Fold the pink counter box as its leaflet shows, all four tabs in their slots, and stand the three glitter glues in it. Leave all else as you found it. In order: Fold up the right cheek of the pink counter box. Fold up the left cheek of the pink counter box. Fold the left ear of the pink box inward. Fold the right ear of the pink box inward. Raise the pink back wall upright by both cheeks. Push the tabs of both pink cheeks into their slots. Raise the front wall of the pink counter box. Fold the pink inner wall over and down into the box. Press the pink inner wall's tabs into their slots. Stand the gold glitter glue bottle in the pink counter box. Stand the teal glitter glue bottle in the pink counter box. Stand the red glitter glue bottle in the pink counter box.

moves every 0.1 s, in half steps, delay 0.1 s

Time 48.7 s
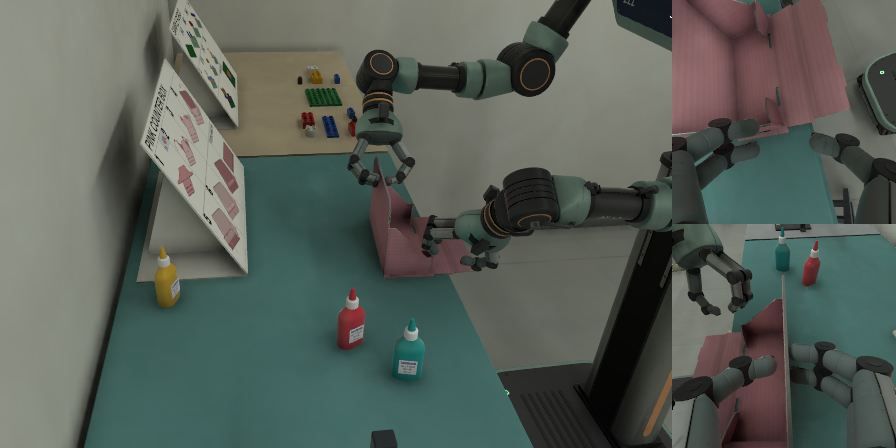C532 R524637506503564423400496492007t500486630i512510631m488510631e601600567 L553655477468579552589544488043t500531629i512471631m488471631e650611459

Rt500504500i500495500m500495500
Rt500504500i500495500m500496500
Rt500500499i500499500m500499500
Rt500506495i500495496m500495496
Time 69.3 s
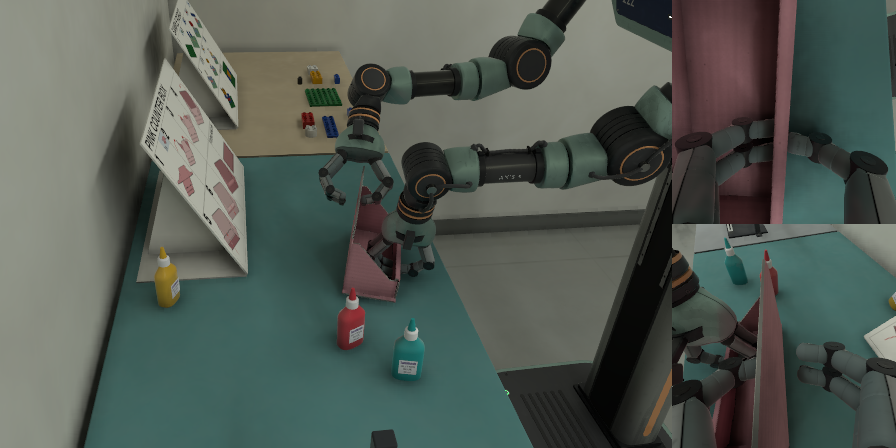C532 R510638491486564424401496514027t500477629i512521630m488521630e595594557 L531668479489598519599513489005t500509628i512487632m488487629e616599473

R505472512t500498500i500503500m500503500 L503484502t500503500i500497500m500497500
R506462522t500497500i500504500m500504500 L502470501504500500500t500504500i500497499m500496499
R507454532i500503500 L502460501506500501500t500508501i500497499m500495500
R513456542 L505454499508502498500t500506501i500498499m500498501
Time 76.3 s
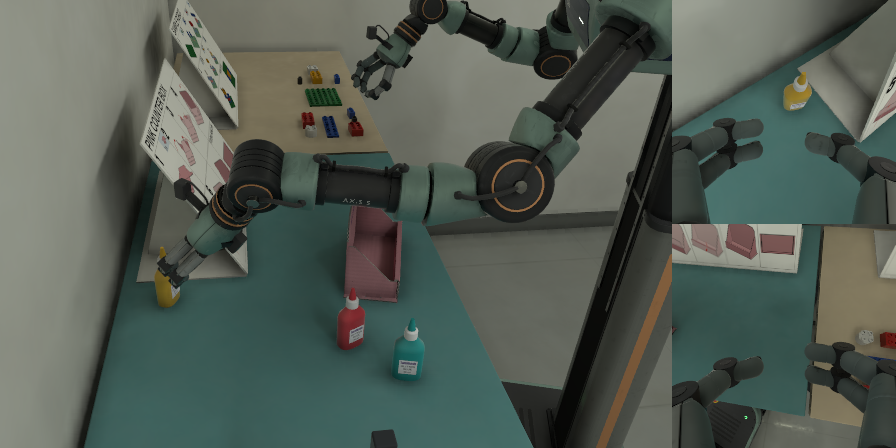C532 R518625593441578481470501595036t500473629i512526631m488526630e630603606 L443640448450581531552500585036t500527629i512474631m488473631e553592430

hold
hold
hold
hold
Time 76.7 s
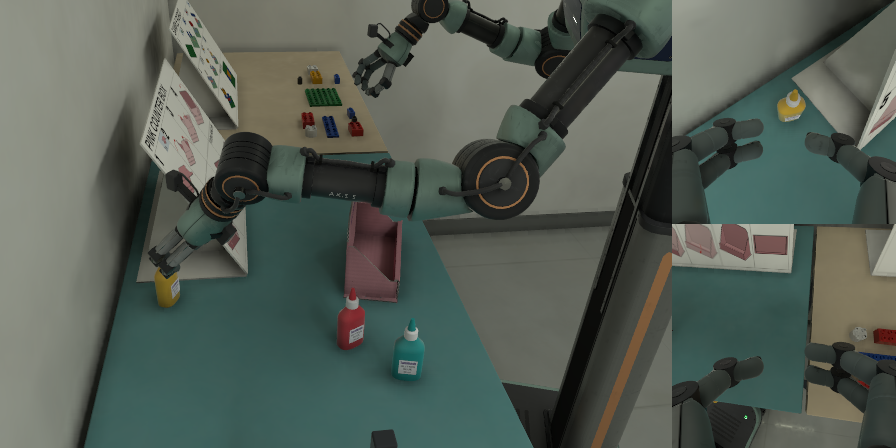C532 R520625594440578481471501596036t500473629i512526631m488526630e630603605 L444639449450581531553500585036t500527629i512474631m488473631e552592430

hold
hold
hold
hold
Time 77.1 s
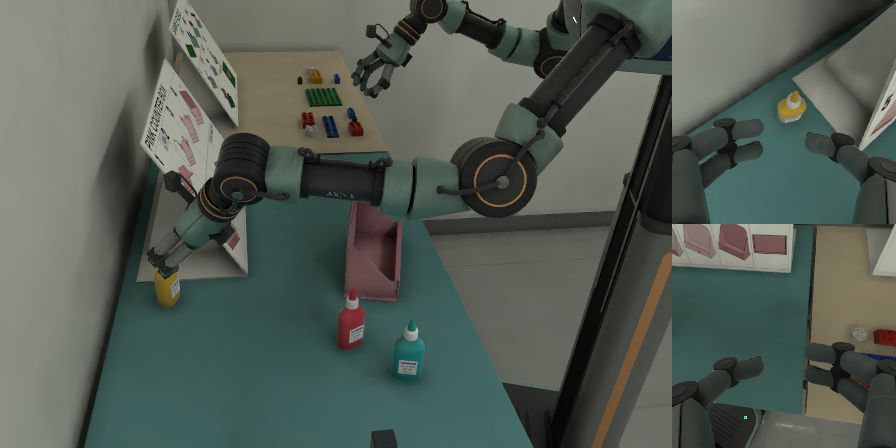C532 R518625594441578481471501596036t500473629i512526631m488526630e629603605 L443639449450581531553500585036t500527629i512474631m488473631e552592430

L501484505498502496500
L496478511494504494500
L490490517495506493500
L488508516495506493500
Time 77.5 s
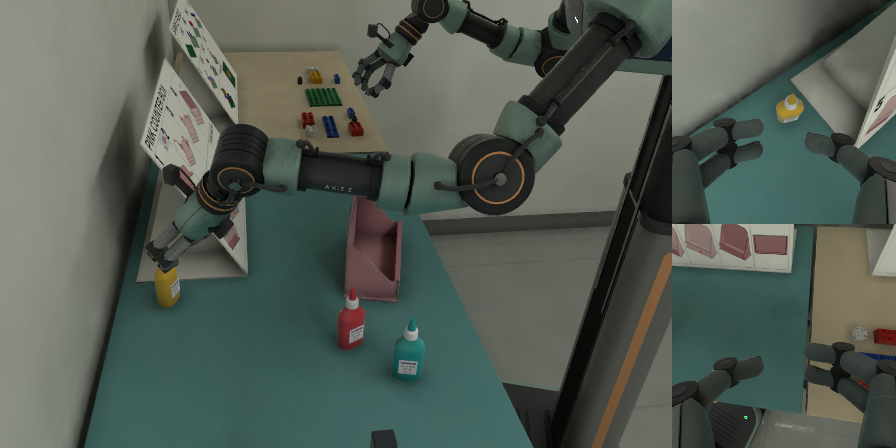C532 R519625594441578481471501596036t500473629i512526631m488526630e629603605 L442637450453583530555500584036t500527629i512474631m488473631e549590433

L493510512
hold
hold
hold
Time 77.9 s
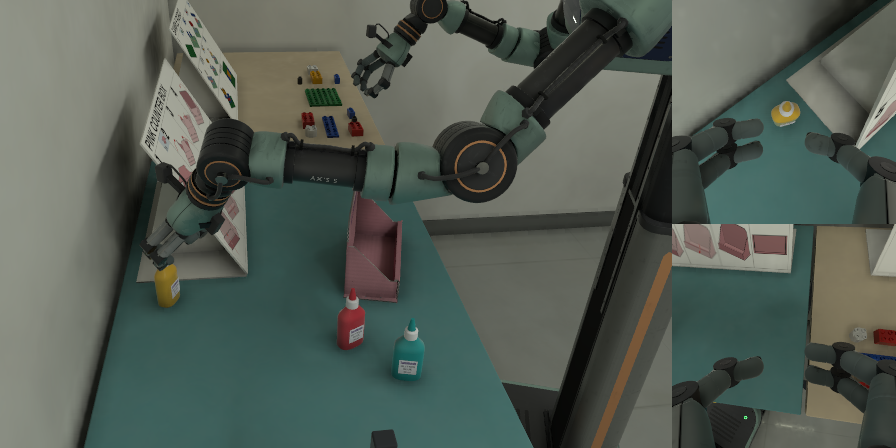C532 R518625594441578481471501596036t500473629i512526631m488526630e630603605 L441639453456585530556500583036t500527629i512474631m488473631e546589435

hold
hold
L491516508
L481532517
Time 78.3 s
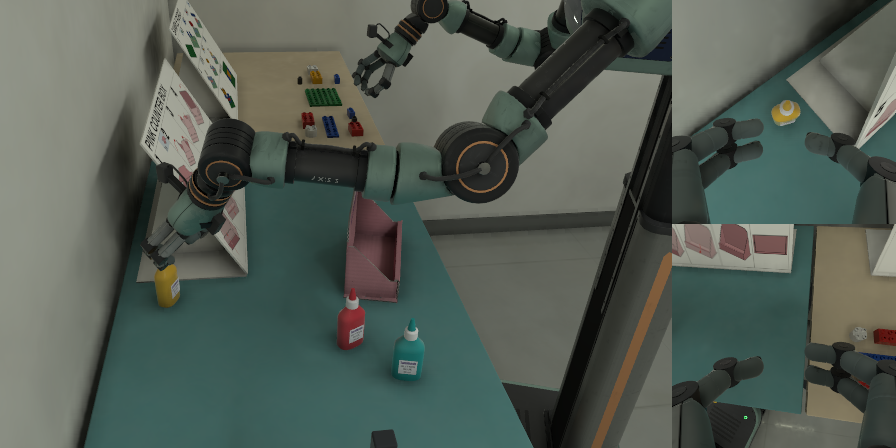C532 R519625594441578481471501596036t500473629i512526631m488526630e629603605 L441639452456585530556500583036t500527629i512474631m488473631e546588436

L478544522t500498499i500502499m500502499
L477544519t500497500i500503500m500503500
L485534514t500499500i500501500m500501500
L492520507t500498500i500502500m500502500
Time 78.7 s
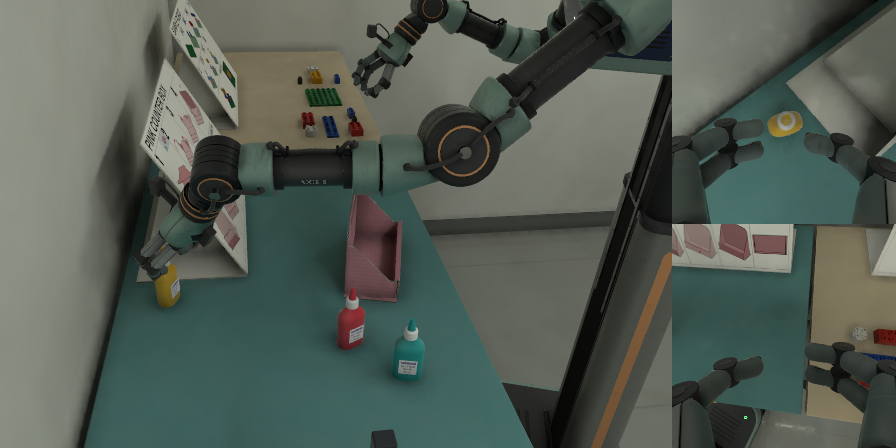C532 R518625594441578481471501596036t500473629i512526631m488526630e630603605 L435648457456585530556500583032t500525629i512476630m488475630e539583442

R503498499 L499508502t500501500i500500501m500501500
L502500501t500499500i500502500m500502500
Lt500498500m500502500
Lt500496500i500505500m500505500
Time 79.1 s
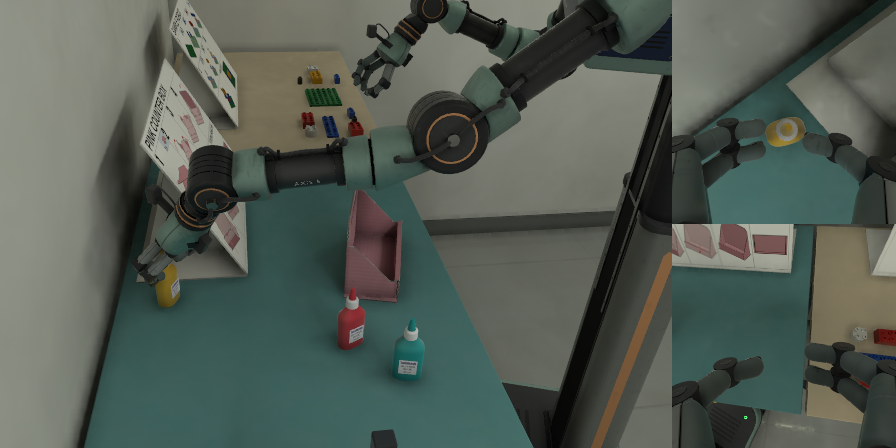C532 R519625594441578481471501596036t500473629i512526631m488526630e630603605 L434650457456585530556500583030t500525629i512477631m488477630e538582443

Lt500496500i500505500
Lt500496500i500505500m500505500
Li500505500m500505500
Lt500497500i500505500m500505500
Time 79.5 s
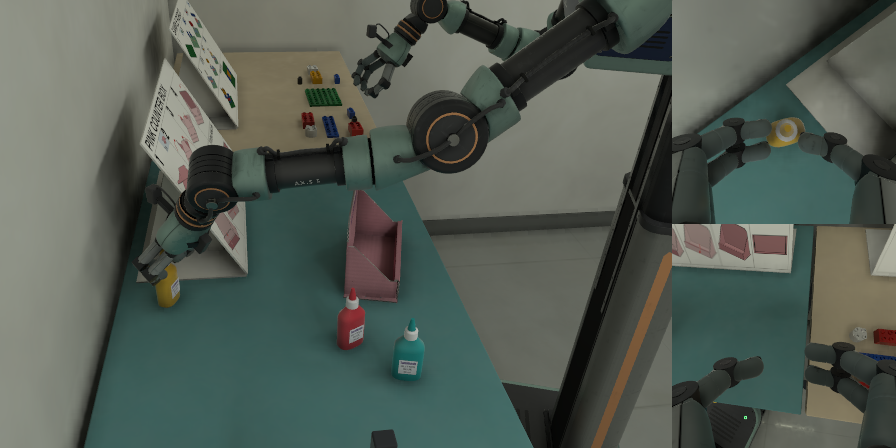C532 R518625594441578481471501596036t500473629i512526631m488526630e629603605 L434650457456585530556500583020t500520629i512483631m488482630e538582443

Lt500497500i500505500m500505500
Lt500496500i500505500m500505500
Lt500496500i500502500m500505500
Lt500501500i500500499m500505500
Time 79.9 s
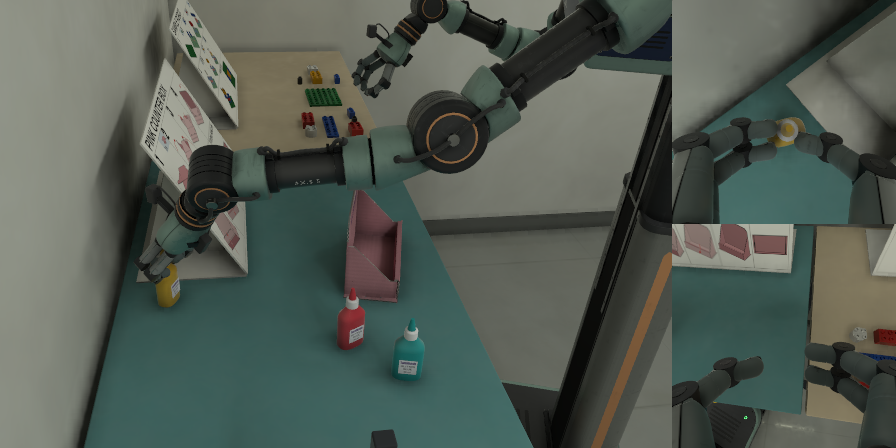C532 R518625594441578481471501596036t500473629i512526631m488526630e629603605 L434650457456585530556500583013t500517630i512487631m488488630e538582443

Li500500499m500505500
Lm500505500
Lt500498500m500499500
Lt500495498i500503499m500500499
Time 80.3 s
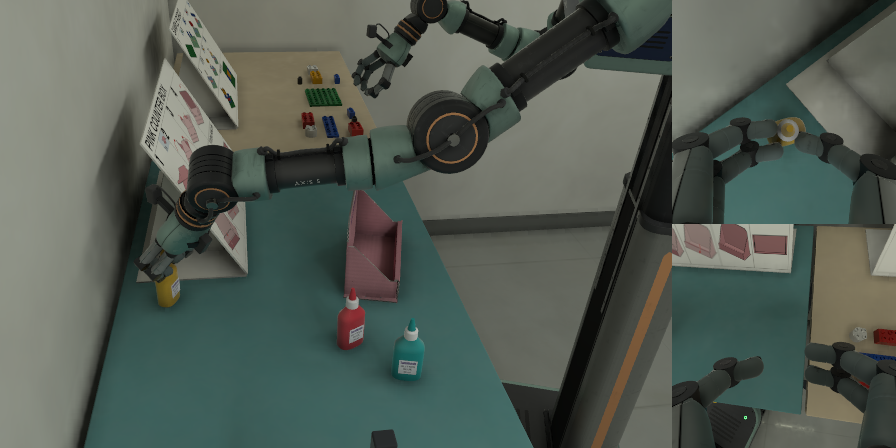C532 R518625594441578481471501596036t500473629i512526631m488526630e629603605 L434650457456585530556500583011t500518630i512486631m488494631e538582443

Lt500494497i500504498m500502498
Lt500494497i500505498
hold
L503490499i500506498m500502500
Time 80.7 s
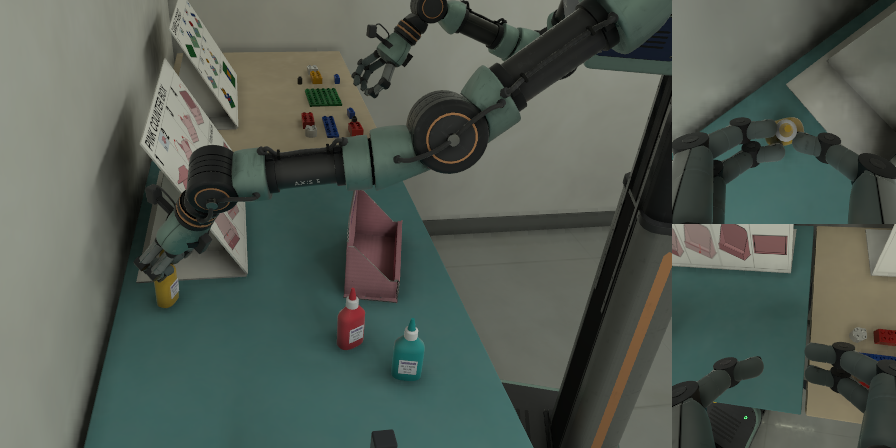C532 R518625594441578481471501596036t500473629i512526631m488526630e629603605 L434650457456585530556500583008t500516629i512486631m488495629e538582443

L503480499
L505464496t500494498i500507498
L511450493
L521434480
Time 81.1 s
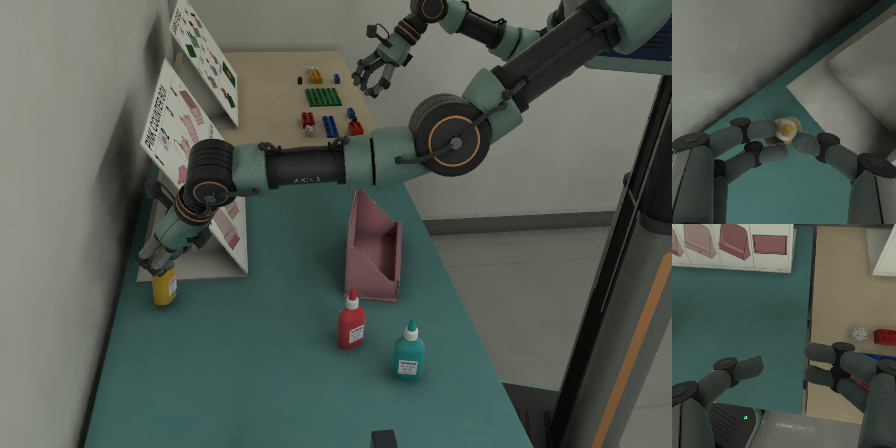C532 R518625594441578481471501596036t500473629i512526631m488526630e629603605 L435645457456585530556500583007t500515630i512486631m488496629e540585441

L533420466t500494496i500508496m500501499
L538424462
L534444469
L521466480
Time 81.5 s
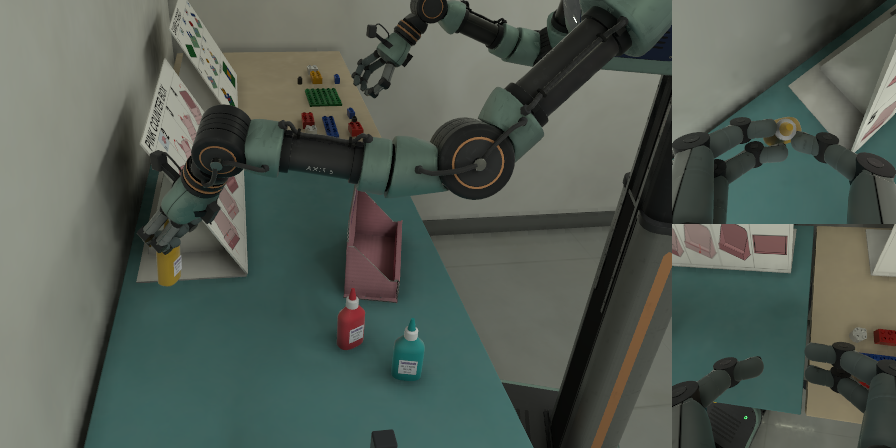C532 R519625594441578481471501596036t500473629i512526631m488526630e630603605 L441631451456585529556501583006t500515630i512486632m488497628e547589432

L509484492
hold
hold
hold
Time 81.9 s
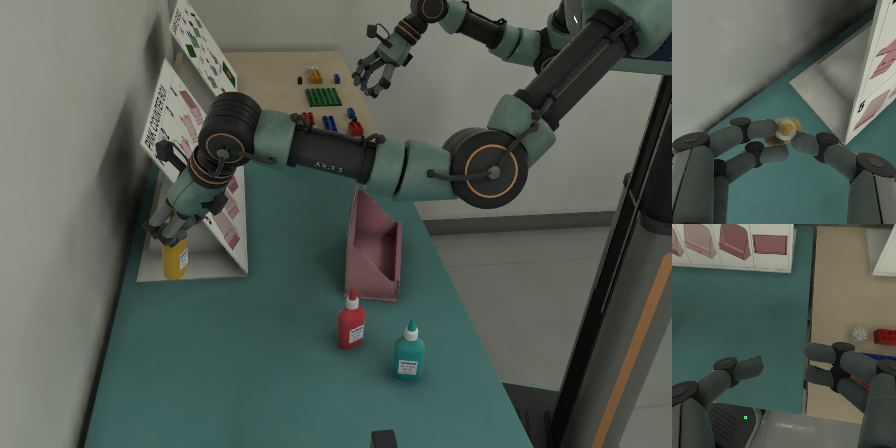C532 R518625594441578481471501596036t500473629i512526631m488526630e629603605 L443628449456585530556500583006t500515630i512486632m488497628e548589430

B496499500
B485495500
B471490500
B458486499
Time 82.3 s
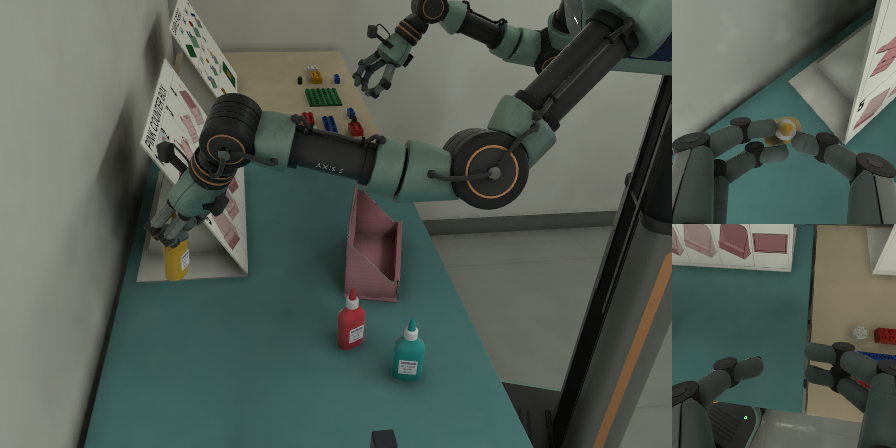C532 R521626594441579481471501596036t500473629i512526631m488526630e636603606 L445630449457585530556500583006t500515630i512486632m488497628e554589431

B448483499
B445481499
B450483500
B459486500
